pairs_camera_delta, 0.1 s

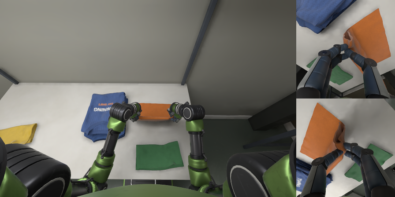R 158 120 770, -1 47 88, 64 68 -36, 0, tips 0 -13 145, 12 2 146, -12 3 146. L -77 120 770, 1 47 88, 65 -67 36, 0, tips 0 6 144, 12 -3 147, -12 3 143. Base. Head 0 57. Camera 1663, 0 -54 -84

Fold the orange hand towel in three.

R: position x=+0 y=-11 z=+13 rotation rx=-3.0 ry=+0.3 rz=+0.4 thumb thumb_x=+0 thumb_y=+29 thumb_z=-16 index index_x=+0 index_y=-22 index_z=-13 middle middle_x=+0 middle_y=-21 middle_z=-12 | L: position x=+0 y=-12 z=+14 rotation rx=-3.0 ry=-0.3 rz=-0.4 thumb thumb_x=+0 thumb_y=-24 thumb_z=-15 index index_x=+0 index_y=+24 index_z=-14 middle middle_x=+0 middle_y=+14 middle_z=-8 | base forward=+0 left=+0 turn_left=+0.0
